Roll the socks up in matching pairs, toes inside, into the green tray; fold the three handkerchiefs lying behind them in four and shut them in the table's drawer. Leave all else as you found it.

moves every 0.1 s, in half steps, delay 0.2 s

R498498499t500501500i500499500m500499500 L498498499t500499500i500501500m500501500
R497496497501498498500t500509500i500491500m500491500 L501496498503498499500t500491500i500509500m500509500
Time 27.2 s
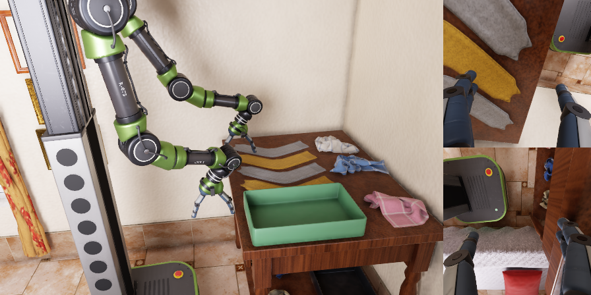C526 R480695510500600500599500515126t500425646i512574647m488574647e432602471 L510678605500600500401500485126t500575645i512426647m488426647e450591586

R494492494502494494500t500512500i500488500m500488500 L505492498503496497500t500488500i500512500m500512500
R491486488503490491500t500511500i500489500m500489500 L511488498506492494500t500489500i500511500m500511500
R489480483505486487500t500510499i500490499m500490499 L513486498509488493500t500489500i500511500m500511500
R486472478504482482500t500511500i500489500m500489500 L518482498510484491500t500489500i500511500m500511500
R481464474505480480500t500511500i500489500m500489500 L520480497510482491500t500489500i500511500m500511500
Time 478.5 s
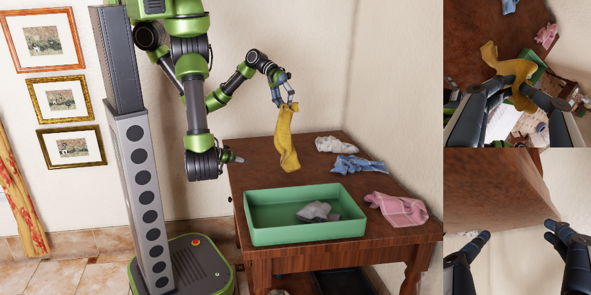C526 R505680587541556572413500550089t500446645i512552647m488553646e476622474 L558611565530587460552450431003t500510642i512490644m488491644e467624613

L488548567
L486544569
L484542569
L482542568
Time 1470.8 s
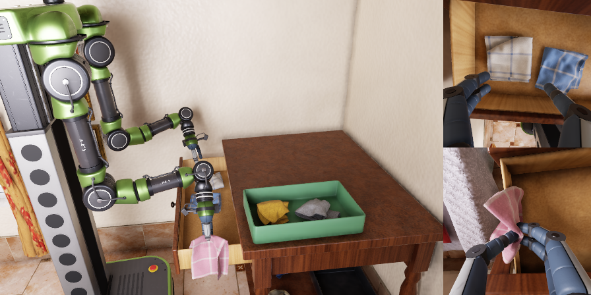C526 R475702484500600496493504600000t500494641i512507644m488506644e392644478 L460696616521598501507500400089t500554646i512447647m488448647e374644587

R497516518490500500500
R497516518490500498500
R498516516490500498500
R498514516492500499500
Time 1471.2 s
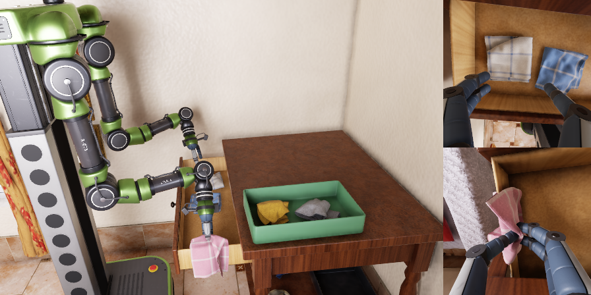C526 R475705487500600491493509599000t500494641i512507644m488506644e393644478 L460696616521598501507500400089t500554646i512447647m488448647e374644587

R498514514492500499500
R498512512492500499500
R498510510
R498508512496500499500t500514493i500487494m500488495
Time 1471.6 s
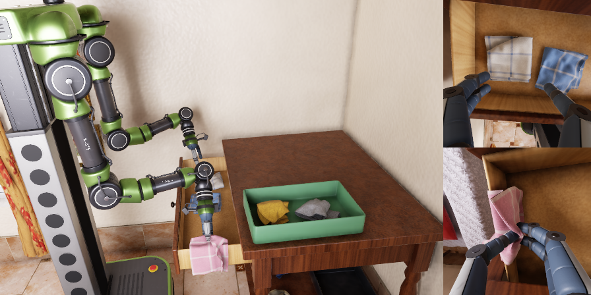C526 R475707489501599486493514599000t500494641i512507644m488506644e395644479 L460696616521598501507500400089t500554646i512447647m488448647e374644587

R498506512t500499500i500500499m500501500
R498504514t500488504i500510502m500510502
R498504514t500488504m500511502
R498502514t500485504i500514502m500514502
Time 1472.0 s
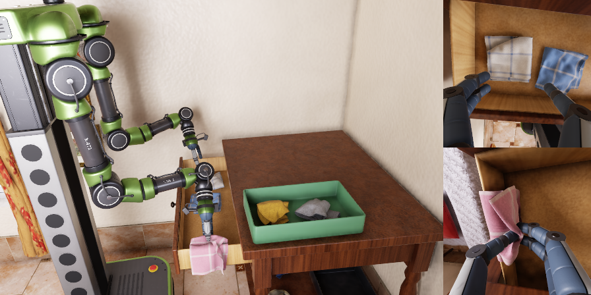C526 R475709491501599483493517598000t500494641i512507645m488506644e396644480 L460696616521598501507500400089t500554646i512447647m488448647e374644587

R498502514t500493501i500507501m500507501
R498500514t500494500i500507500m500507500
R498498514t500496500m500504500
R498494512t500495500i500505500m500505500
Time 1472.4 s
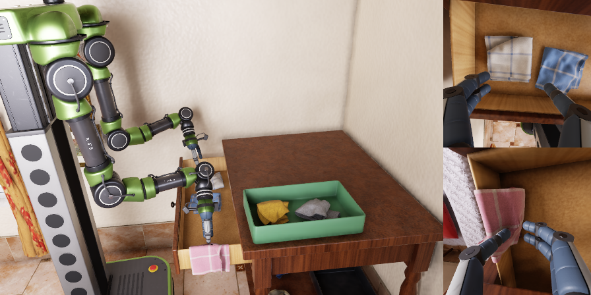C526 R475709493501598483493517598023t500480646i512519646m488519646e397644481 L460696616521598501507500400089t500554646i512447647m488448647e374644587

R496490512t500496500i500504500m500504500
R497484510t500495500i500505500m500505500
R497478508t500496500m500504500
R497472506t500496500i500504500m500505500
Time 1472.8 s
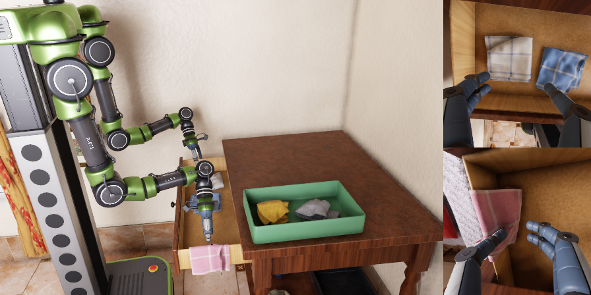C526 R475709495501598483493517598033t500475645i512524646m488524646e398644481 L460696616521598501507500400089t500554646i512447647m488448647e374644587

R497466504t500496500i500504500m500504500
R498464500t500496500i500505500m500505500
R499462496t500496500
R499464494t500495500i500505500m500504500
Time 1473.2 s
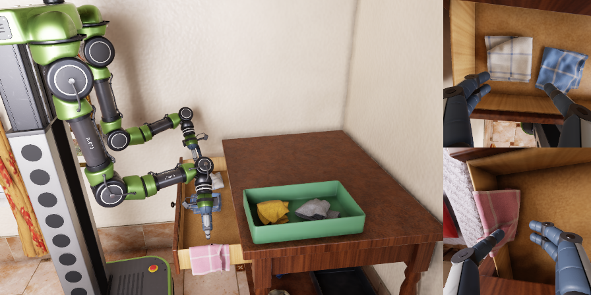C526 R474705496501599483493517598042t500470645i512529646m488529646e397644481 L460696616521598501507500400089t500554646i512447647m488448647e374644587

R499468492m500504500
R499474492t500496500i500504500m500504500
R499480492i500503500
R501486496m500502500
